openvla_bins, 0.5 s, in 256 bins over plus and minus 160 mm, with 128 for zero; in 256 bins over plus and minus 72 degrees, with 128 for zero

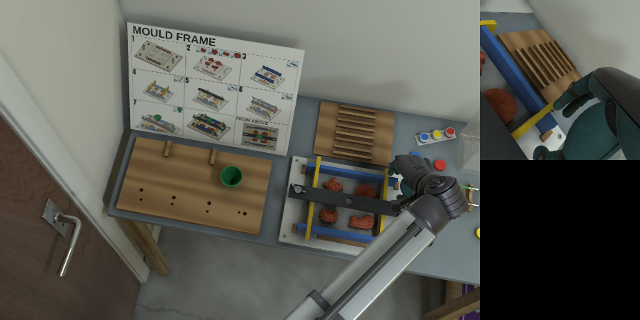R 378 57 1335, 1 40 92, -16 -90 40, 50, tips 20 15 121, 24 80 123, 6 80 122, -8 31 78, -18 32 70. Base. Camera 1318, -1 -40 -92

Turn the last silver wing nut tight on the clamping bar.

134 149 119 128 119 107 128 125 129 128 128 128 128 128 128 128 128 128 128 128 128 128 128 128 128
